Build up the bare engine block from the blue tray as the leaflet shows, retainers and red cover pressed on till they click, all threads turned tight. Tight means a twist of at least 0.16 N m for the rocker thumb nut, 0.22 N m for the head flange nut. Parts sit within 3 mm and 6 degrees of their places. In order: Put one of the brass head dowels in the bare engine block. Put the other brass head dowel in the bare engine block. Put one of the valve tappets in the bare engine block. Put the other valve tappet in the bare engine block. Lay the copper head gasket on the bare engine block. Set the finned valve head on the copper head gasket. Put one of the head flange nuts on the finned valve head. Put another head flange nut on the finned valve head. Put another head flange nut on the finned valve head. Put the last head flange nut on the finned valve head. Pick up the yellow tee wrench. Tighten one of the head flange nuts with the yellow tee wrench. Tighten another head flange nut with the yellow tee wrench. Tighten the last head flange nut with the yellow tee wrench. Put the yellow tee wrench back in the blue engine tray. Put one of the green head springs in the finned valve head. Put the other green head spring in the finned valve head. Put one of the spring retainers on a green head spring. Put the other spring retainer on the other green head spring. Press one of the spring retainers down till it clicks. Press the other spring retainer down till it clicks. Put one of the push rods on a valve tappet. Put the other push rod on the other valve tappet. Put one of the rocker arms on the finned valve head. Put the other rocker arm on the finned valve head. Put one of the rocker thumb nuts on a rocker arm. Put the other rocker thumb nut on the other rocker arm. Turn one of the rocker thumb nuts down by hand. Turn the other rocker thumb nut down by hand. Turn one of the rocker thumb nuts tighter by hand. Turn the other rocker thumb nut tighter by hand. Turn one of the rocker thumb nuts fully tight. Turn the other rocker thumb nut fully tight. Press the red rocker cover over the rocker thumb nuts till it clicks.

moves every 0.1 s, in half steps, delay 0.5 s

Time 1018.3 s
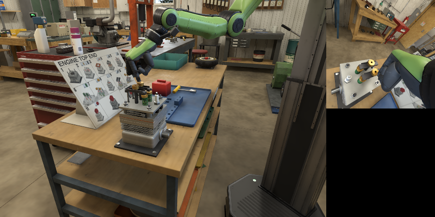C525 R480550419501600500406500466000t521544580i517547624m506543575r490540566e567506462

R507480508i500501500
R506476504500502500500i499504501
R503480503i499503501
R501490502i499503501
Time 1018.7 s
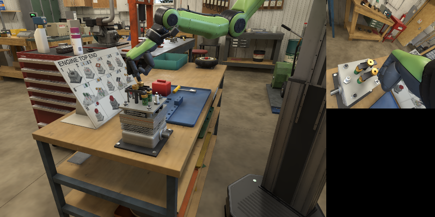C525 R480550420500600500404500471000t521544580i518546624m506543575r490540566e567507464

Ri500501501
R499498496
R500498494i500499500
hold
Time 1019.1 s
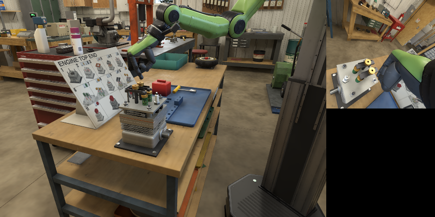C525 R481546422500600500404500473000t521544580i518545623m506543575r490540566e567508466

hold
Ri500501500
Ri500501500
R503500495500498500500
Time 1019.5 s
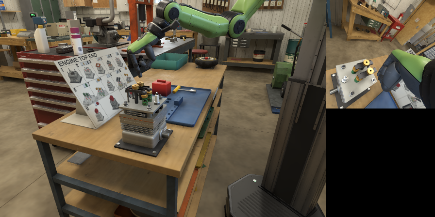C525 R481545423500600500404500474000t521544580i517548625m506543575r490540566e567508466

R506500486502494499500i500502501
R508498472500490500500i500502501
R509498463500488500500
R510500459500488500500
R507502464500490500500
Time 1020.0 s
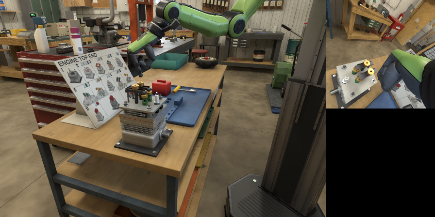C525 R481545422500600499404500474000t521544580i518546624m506543575r490540566e567507466

R505504471500492500500
R505508482500494500500
R503512491
R501516496
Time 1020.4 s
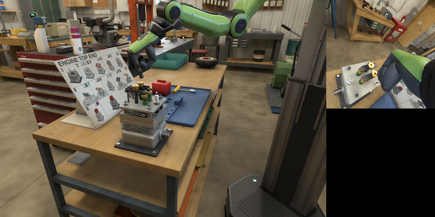C525 R482545417500600500405500468000t521544580i518547624m506543575r490540566e568507463

R499518498
R497516499
R494512496
R487506492
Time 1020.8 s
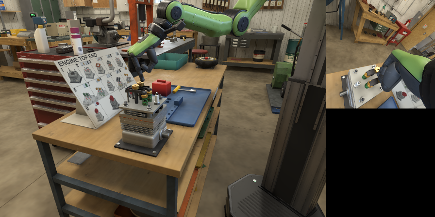C525 R484546411500600500408500462000t521544580i518548625m506543575r490540566e568506459

R484502488500498500500
R491500486500496500500
R495498483
R492500482500496500500i499505502
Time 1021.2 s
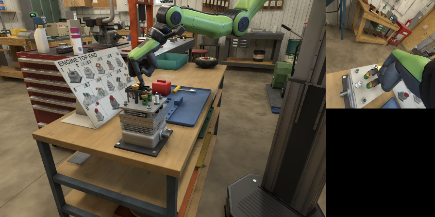C525 R483550410501600500408500461000t521544580i518548625m506543575r490540566e568505459

R488500483i498506502
R483498487
R479498494i498508503
R477498505501502502500i498508503
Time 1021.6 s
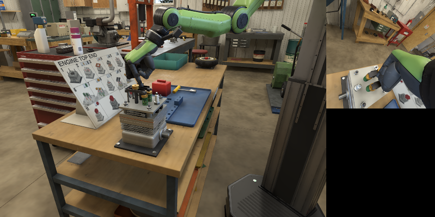C525 R482550409501600500408501460000t521544580i518543623m506543575r490540566e566503457

R480500511i498508503
Ri498510503
R490500516501502502500i498511503
Ri497512504
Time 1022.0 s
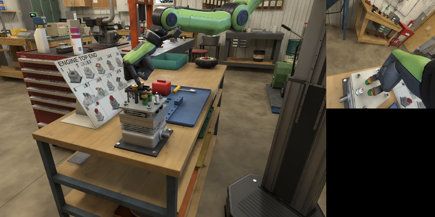C525 R480550405501600500409501458000t521543580i518543623m506543575r490540566e563499454

Ri497512504
Ri498505502
Ri500498499
R503498497500500500500i501494498
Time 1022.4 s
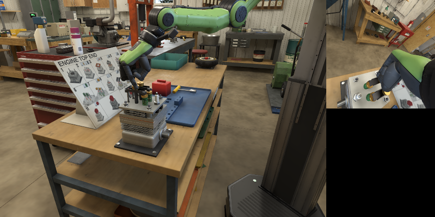C525 R478550404501600500409501459000t521544580i518544623m506543575r490540566e562498453

Ri501491498
R503498495i501492498
Ri501492498
Ri501491497
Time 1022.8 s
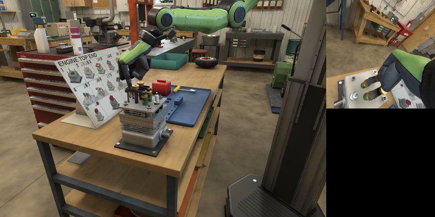C525 R477550406500600500408500460000t521544580i516557627m506543575r490540566e562498454

hold
R504500501i501491497
Ri502489497
Ri502488496
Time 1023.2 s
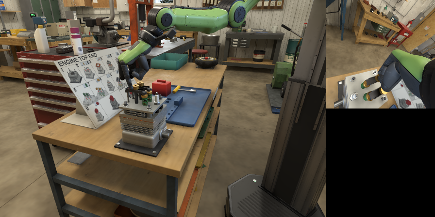C525 R477550406500600500409500460000t521544580i516555626m506543575r490540566e562498454

Ri502489496
R504500501
R498498494i502489496
R492496488500498500500i502487495
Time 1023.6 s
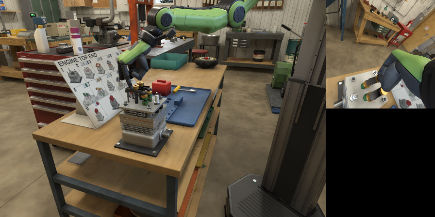C525 R476550406500600500409500459000t521544580i516554626m506543575r490540566e562498454

R494490487i502487495
R496484493
R498478501
R501474504i499502501
R507474508500502500500i499504502
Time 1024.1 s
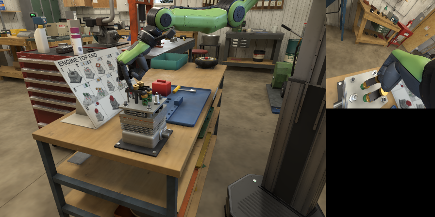C525 R476550405500600500409500459000t521544580i517551625m506543575r490540566e561497453

R510476512i499504502
R507486510i499504502
R503496503
R500500500i500502501
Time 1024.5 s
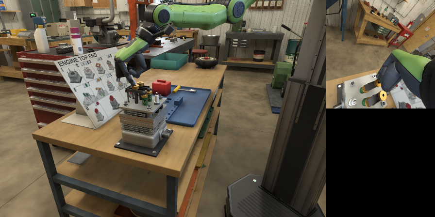C525 R475547404500600500409500459000t521544580i519539621m506543575r490540566e559494452

hold
hold
Rt500501506i499508502
Rt498494527i497526505
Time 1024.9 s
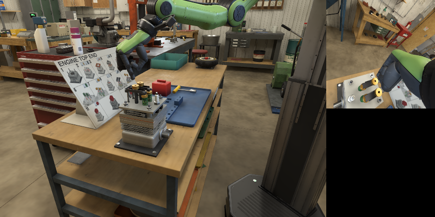C525 R476542406500600500408500460000t521544580i518545624m506543575r490540566e561497454

Rt496470542i497545503
Rt495452534i499547497
Rt496452514i500532495
Rt498472501
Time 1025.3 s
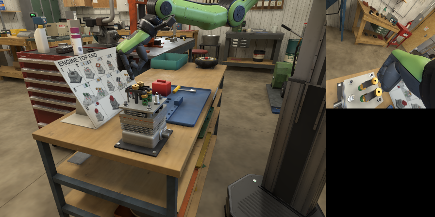C525 R476542406500600500408500460000t521544581i518547624m506543575r490540566e561497454

Rt499487498
Rt500496499
hold
Rt500507501i500492501
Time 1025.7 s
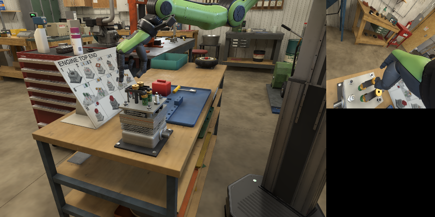C525 R476542406500600500408500460046t516508625i515594627m506543575r490540566e561497454

Rt500511501i500488501
R502502499502498499500t500515501i500488501
R503502501503496501500t500512500i500493499
R503502501505494503500t500512500i500491499
R504504501505492503500t500513500i500490500
